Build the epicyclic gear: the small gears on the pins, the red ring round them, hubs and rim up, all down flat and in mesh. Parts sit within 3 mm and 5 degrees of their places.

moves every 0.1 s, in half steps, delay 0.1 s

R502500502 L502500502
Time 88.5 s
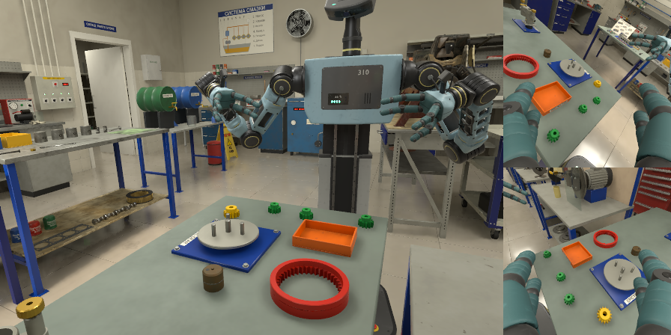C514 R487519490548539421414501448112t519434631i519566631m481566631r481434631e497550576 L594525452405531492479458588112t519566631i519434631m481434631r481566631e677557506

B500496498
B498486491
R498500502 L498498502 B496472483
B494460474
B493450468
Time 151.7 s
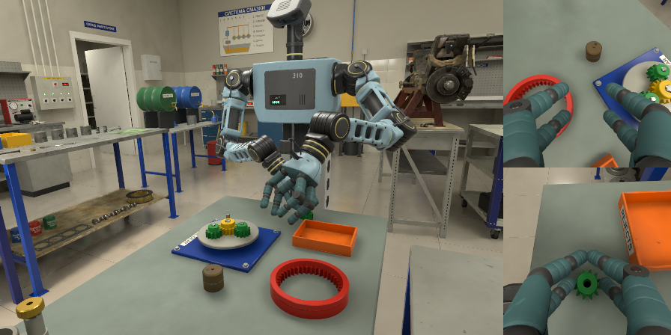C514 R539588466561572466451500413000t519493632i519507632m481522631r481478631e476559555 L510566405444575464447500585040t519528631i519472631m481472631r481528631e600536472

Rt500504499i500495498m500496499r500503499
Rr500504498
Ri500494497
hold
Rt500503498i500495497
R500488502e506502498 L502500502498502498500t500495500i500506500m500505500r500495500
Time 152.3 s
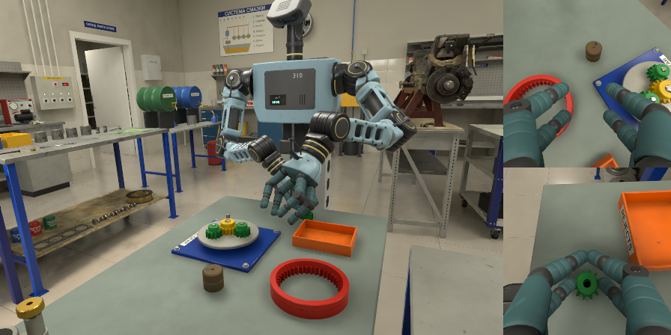C514 R539588466561572466451500413000t519494631i519507631m481520631r481479631e476559555 L510566405444575464447500585040t519528631i519472631m481472631r481528631e600536472

R498470502500502500500e506500496 L508504500496506494500
R482454494500506500500t500502499i500495498 L514510496494512488500t500495500i500506500r500495500
R454444483500514500500r500504499 L520514494492518480500t500496500i500504500m500504500r500495500
R423444470500520500500 L524516491489524474500t500497499i500505498m500504499r500496499
R399446460500522500500i500496498 L526518489487528470500t500492498i500512496m500511497r500488497
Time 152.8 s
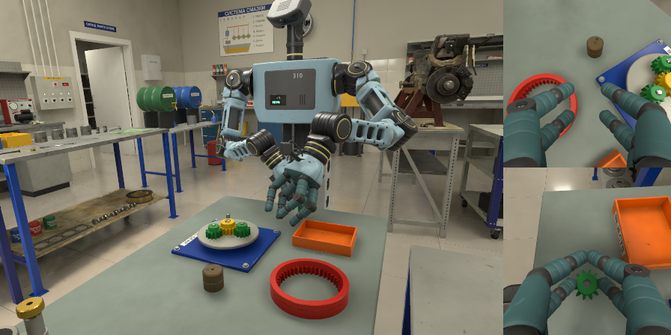C514 R536582465560572464449500414000t519494631i519507631m481521631r481479630e475559554 L512568404446577465452505587028t519522631i519478631m481477631r481522631e600535471

R387448454500524500500e466482483 L524516489485530468500t500498499i500504499m500502499r500497499
R383446453500526500500e468482483 L524518491485530466500t500495499i500508498m500507498r500492498
R383446453500530500500 L524516491485530466500t500503501i500494502m500496502r500505502
R381446453498530500500 L524516491487530466500i500494502
R379454451498530500500 L522514492487532466500
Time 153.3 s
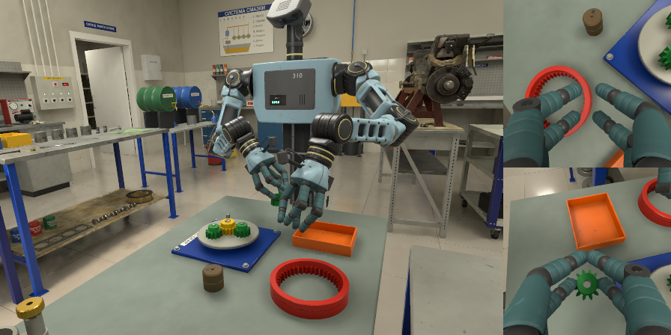C514 R514571455553572455435500424000t519494631i519507631m481521631r481479630e468556551 L517572402457585468474523594014t519517630i519486629m481484629r481515629e599531469

R377466449498528500500e469472477 L522514492487532466500m500498501
R381482449500526500500e475474477 L522514494485532468500r500501500
R389500454500526502500e482478480 L524514493485530468500
R413516464500522502500 L526514491485530468500
R441528477498518502500 L528514489485530466500
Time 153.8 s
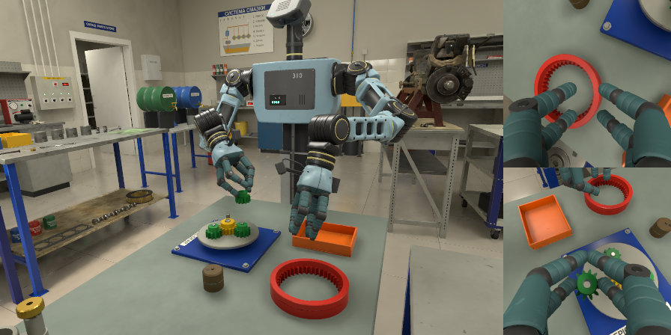C514 R489565443543572445421501439000t519494631i519507631m481521631r481479630e462550546 L522575399471590468502534594023t519520631i519480631m481480631r481520631e597528467

R470528489 L524520493487530468500
R488518496 L520524496487528470500
R496508500500502500500 L514530498491522476500
L508536500494514484500
R500500504 L502530502
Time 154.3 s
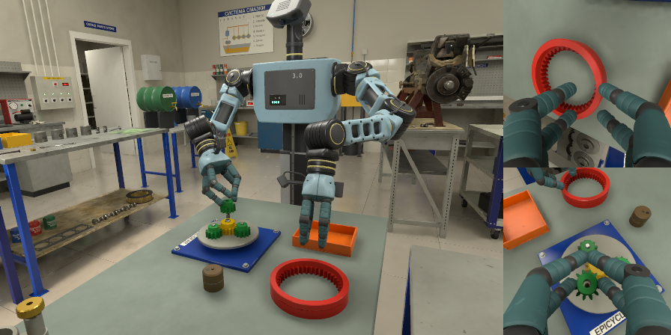C514 R481569440538572442416500445000t519494631i519507631m481521631r481479630e461550546 L527580397484592464529539587024t519520631i519480631m481480631r481520631e595526466

Rt500502498 L500518502
Rt500501498i500497498
Rt500501499
hold
Ri500497499
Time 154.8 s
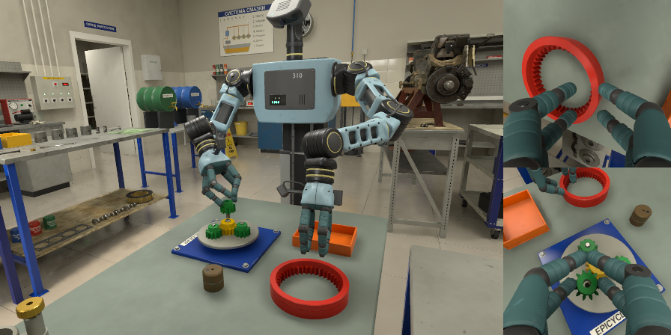C514 R481570440538572442416500445000t519493631i519507630m481521631r481479630e461550546 L527584397486592464533539586024t519520631i519480631m481480631r481520631e594527466

hold
hold
Rt500502499
hold
hold
hold
hold
hold
hold
hold
Rt500502500
hold
hold
hold
hold
hold
Ri500496498
hold
hold
Ri500496499
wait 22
Ri500497498
hold
L502500502
R500500502498502502500t500502499 L502510502
R500502502498504504500 L502524502
R500506502 L500532504
R500508502498502502500 L500534504
R500510502 L500528502
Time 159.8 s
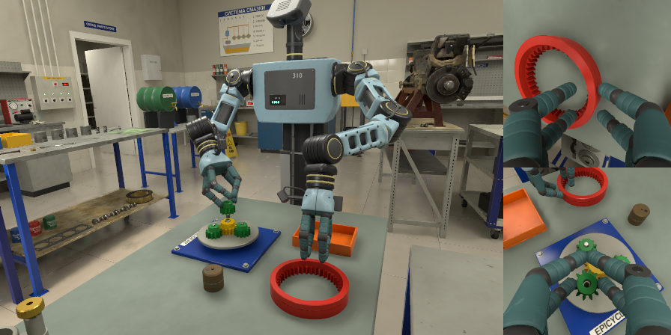C514 R481570440536572441416498447000t519494630i519507630m481521631r481479630e461550547 L528588397486592464533539586024t519520631i519480631m481480631r481520631e594528467

R500514504 L502522502t500498500i500502500m500503500r500497500
R500516504 L502514502t500496500i500505500m500505500r500495500
R500518504 L500508504t500496500m500505500r500495500
R500518502 L500504504t500496500i500505500m500505500r500495500
R500518502 Lt500496500i500505500m500501500r500495500
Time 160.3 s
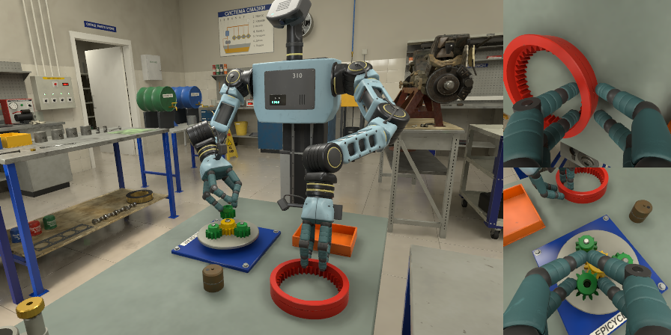C514 R481574440536572440415498447000t519494630i519507630m481521631r481479630e461551548 L528592397486592463533539586016t519516631i519484631m481484631r481516631e592529468

R500518502 Lt500496500i500501500r500495500
R500520504 Lt500496501i500499500r500495500
R500520502 Lt500495498i500511496m500511496r500491496
R500518502 Lt500486493i500527487m500526488r500478488
R500512502 Lt500478487i500538476m500537477r500467478
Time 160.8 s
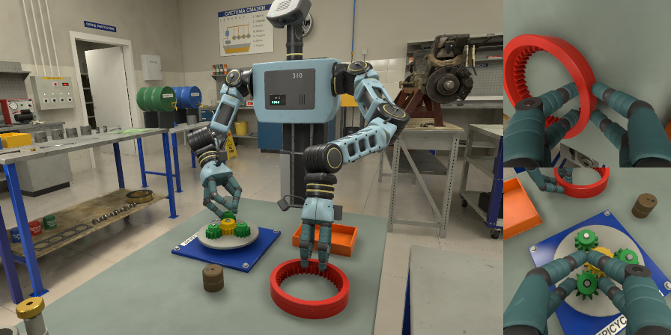C514 R481578440536572440415498447000t519494630i519507630m481521631r481479630e462552548 L528593397486592464533539586010t519512631i519486631m481485631r481510631e592530468

Lt500477486i500537474m500537475r500466476
Lt500478487i500536475r500467477
Lt500479488
hold
hold
hold
hold
hold
hold
L500494502
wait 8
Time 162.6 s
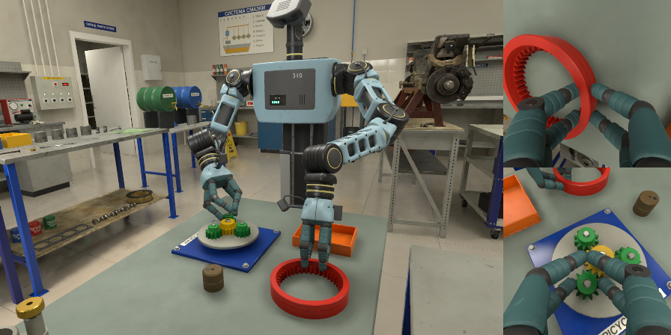C514 R481579440536572440415498447000t519494630i519507630m481521631r481479630e462552549 L528593397486592464533539586007t519511630i519488631m481487631r481509630e592529468

hold
hold
hold
hold
hold
Li500537474r500468478
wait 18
Lt499480489m500537475
hold
hold
hold
hold
hold
hold
hold
hold
hold
hold
Ri500497499
Rt500494500i500505500m500499499r500501500
Rt500483501i500517501m500505500r500496501
Rt500478501i500522501m500507500r500493501
Rm500507500r500493500
Rm500504500r500496500
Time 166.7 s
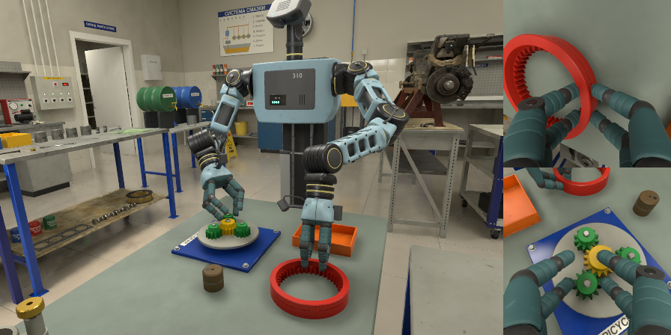C514 R481579440536572440415498447031t519475632i519523631m481525631r481475631e462552549 L528593397486592464533538586007t518511630i519488631m481487631r481509630e592529468

hold
Rt500500499i500501500
R500492502 L502490504
R500474502t500501500i500499500e504498492 L500474504498502502500e504500500
R492454506 L496454508498504502500e510496498
R468438521 L486434522498512502500
